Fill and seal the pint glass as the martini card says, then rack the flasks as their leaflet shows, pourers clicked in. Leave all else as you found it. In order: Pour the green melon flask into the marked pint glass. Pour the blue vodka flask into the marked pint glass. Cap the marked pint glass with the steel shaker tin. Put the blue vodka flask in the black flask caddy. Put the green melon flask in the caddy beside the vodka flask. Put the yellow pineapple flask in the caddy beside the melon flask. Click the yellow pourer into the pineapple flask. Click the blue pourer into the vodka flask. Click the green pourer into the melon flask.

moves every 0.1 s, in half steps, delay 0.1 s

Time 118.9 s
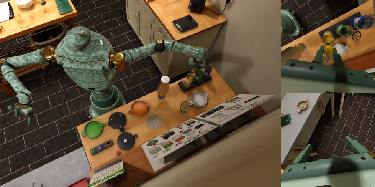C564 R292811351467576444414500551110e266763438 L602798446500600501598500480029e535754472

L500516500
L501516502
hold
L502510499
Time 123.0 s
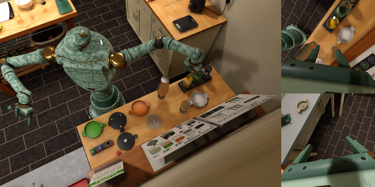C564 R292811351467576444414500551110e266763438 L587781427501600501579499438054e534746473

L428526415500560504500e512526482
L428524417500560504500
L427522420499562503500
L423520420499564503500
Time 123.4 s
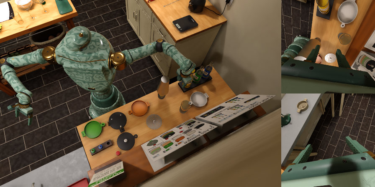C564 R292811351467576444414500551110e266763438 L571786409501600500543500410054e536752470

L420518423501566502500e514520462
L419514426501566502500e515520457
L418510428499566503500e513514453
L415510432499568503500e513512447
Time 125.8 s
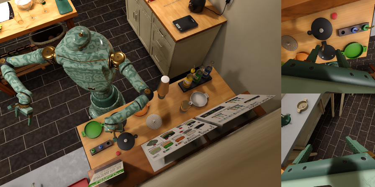C564 R292811351467576444414500551110e266762438 L456811329500600501400500499054e510763379

L410528446498518501500
L410528446498518501500
L411532448498516501500
L426550457498514501500
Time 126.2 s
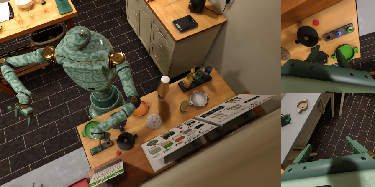C564 R292811351467576444414500551110e266762438 L438816319500600501401500511054e490767368

L445564467496510502500
L473560481496506502500
L495544493
L506522498
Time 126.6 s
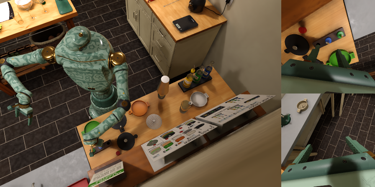C564 R292811350467576444414500551110e266762438 L425829312500600501402500520054e474774366

L504506500
hold
hold
hold
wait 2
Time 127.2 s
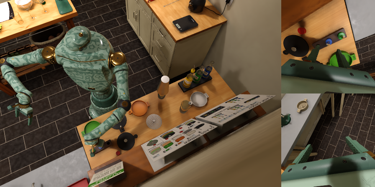C564 R292811350467576444414500551110e266762438 L426831311500600500402500520054e474776366

L501498502
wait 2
L498516501500500500496
L494534502499500498495
L495554504e490522502
L497566503500500500500e489528505
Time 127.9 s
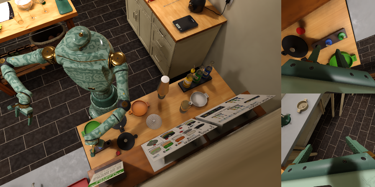C564 R292811351467576444414500551110e266762438 L425833312500600500402500520049e473778366

L500566500e487530505
L500556500
L501542502
L499526503
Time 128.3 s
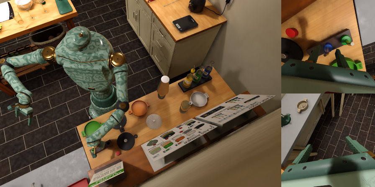C564 R292811350467576444414500551110e266763438 L425848312500600500402500520049e470784367

L501512502
L501504502
hold
hold
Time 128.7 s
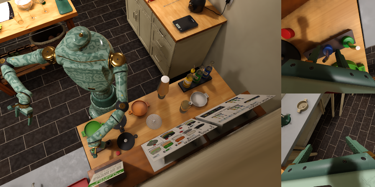C564 R292811351467576444414500551110e266763438 L425852312500600500402500520049e470785368

L501502502502500499460
L501502502502500499460
L503502501499500498461
hold
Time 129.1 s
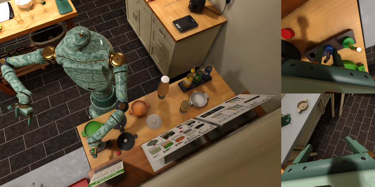C564 R292811351467576444414500551110e266763438 L425852312500600500402500519029e469785368

L501500502
L500492500
L500478500
L500456500
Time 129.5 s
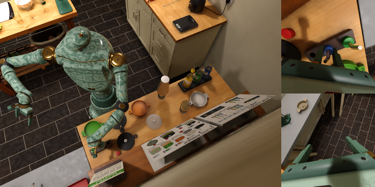C564 R292811350467576444414500551110e266763438 L425851312501600500402501520029e470785368

L501444502
L500450500
L500468500
L500484500
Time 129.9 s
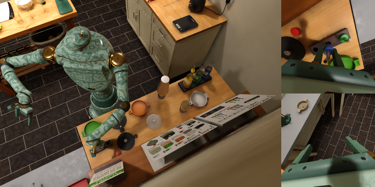C564 R292811351467576444414500551110e266763438 L425841312501600500402501520029e472781367

hold
hold
hold
L508492503500494500500
L519482503500486500500
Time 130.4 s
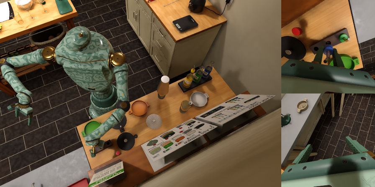C564 R292811351467576444414500551110e266763438 L425840312501600500402501520029e472780367

L536468504500474500500
L554454505500462500500
L570440507500450500500
L579430508501442502500
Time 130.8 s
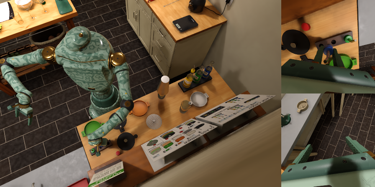C564 R292811350467576444414500551110e266763438 L432833312501600500400501501029e480776367

L584426510503438501500
L586426509502438499500
L586426509502438499500
L586426509502438499500
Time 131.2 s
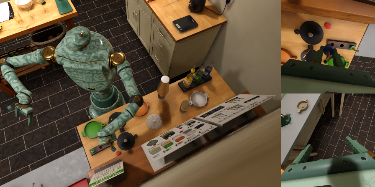C564 R292811350467576444414500551110e266763438 L450818314500600500410500457029e496767371

L588424509502436499500
L586426509501438497500
L586426508499438498500
L586424508499436498500
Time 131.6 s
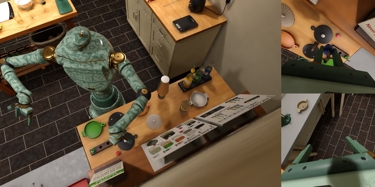C564 R292811351467576444414500551110e266763438 L469802316500600501439500421029e507756377

L586424509500436500500
L586426509500438500500
L586426508502438499500
L584426508501438497500
